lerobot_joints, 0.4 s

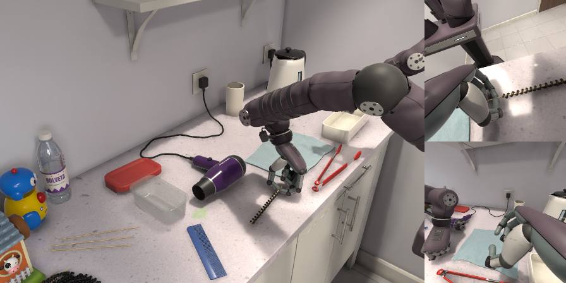R joints -38 9 -12 134 5 -13 24, 520 17 177, 14 64 -76, 98 0 18, 11, tips 16 22 121, 16 62 123, 7 35 79, -9 32 70, -23 32 62. L joints 20 42 16 86 145 -83 34, 532 286 7, 15 28 -95, 94 27 22, 0, tips 16 -34 121, 18 -46 122, 7 -38 66, -9 -37 57, -23 -35 52. Torso joints 537. Camera 109 1072 689, 56 -66 -51, -76 -65 0
{"right_j1.pos": -38.0, "right_j2.pos": 8.9, "right_j3.pos": -11.5, "right_j4.pos": 134.3, "right_j5.pos": 5.1, "right_j6.pos": -13.1, "right_j7.pos": 23.6, "right_grip.pos": 10, "right_thumb_x.pos": 15.7, "right_thumb_y.pos": 22.4, "right_thumb_z.pos": 121.4, "right_index_x.pos": 16.1, "right_index_y.pos": 61.8, "right_index_z.pos": 122.8, "right_middle_x.pos": 6.5, "right_middle_y.pos": 35.0, "right_middle_z.pos": 79.5, "right_ring_x.pos": -9.0, "right_ring_y.pos": 32.1, "right_ring_z.pos": 69.9, "right_little_x.pos": -22.5, "right_little_y.pos": 31.7, "right_little_z.pos": 62.5, "left_j1.pos": 20.4, "left_j2.pos": 41.6, "left_j3.pos": 16.2, "left_j4.pos": 86.0, "left_j5.pos": 145.2, "left_j6.pos": -83.2, "left_j7.pos": 34.2, "left_grip.pos": 0, "left_thumb_x.pos": 16.2, "left_thumb_y.pos": -34.2, "left_thumb_z.pos": 120.7, "left_index_x.pos": 17.8, "left_index_y.pos": -46.1, "left_index_z.pos": 121.8, "left_middle_x.pos": 7.1, "left_middle_y.pos": -37.6, "left_middle_z.pos": 65.8, "left_ring_x.pos": -9.0, "left_ring_y.pos": -36.6, "left_ring_z.pos": 57.3, "left_little_x.pos": -23.1, "left_little_y.pos": -35.0, "left_little_z.pos": 52.4, "t1.pos": 536.9}

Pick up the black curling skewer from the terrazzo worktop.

{"right_j1.pos": -37.9, "right_j2.pos": 8.9, "right_j3.pos": -11.5, "right_j4.pos": 134.3, "right_j5.pos": 5.0, "right_j6.pos": -13.0, "right_j7.pos": 23.7, "right_grip.pos": 10, "right_thumb_x.pos": 15.6, "right_thumb_y.pos": 22.0, "right_thumb_z.pos": 121.4, "right_index_x.pos": 16.1, "right_index_y.pos": 62.1, "right_index_z.pos": 122.8, "right_middle_x.pos": 6.5, "right_middle_y.pos": 35.0, "right_middle_z.pos": 79.6, "right_ring_x.pos": -9.0, "right_ring_y.pos": 32.1, "right_ring_z.pos": 70.0, "right_little_x.pos": -22.5, "right_little_y.pos": 31.7, "right_little_z.pos": 62.6, "left_j1.pos": 19.9, "left_j2.pos": 43.0, "left_j3.pos": 15.6, "left_j4.pos": 85.5, "left_j5.pos": 144.3, "left_j6.pos": -82.8, "left_j7.pos": 35.0, "left_grip.pos": 0, "left_thumb_x.pos": 18.1, "left_thumb_y.pos": -44.8, "left_thumb_z.pos": 116.2, "left_index_x.pos": 19.7, "left_index_y.pos": -35.9, "left_index_z.pos": 114.8, "left_middle_x.pos": 7.1, "left_middle_y.pos": -36.9, "left_middle_z.pos": 66.2, "left_ring_x.pos": -9.0, "left_ring_y.pos": -36.0, "left_ring_z.pos": 57.7, "left_little_x.pos": -22.6, "left_little_y.pos": -34.4, "left_little_z.pos": 52.5, "t1.pos": 536.8}
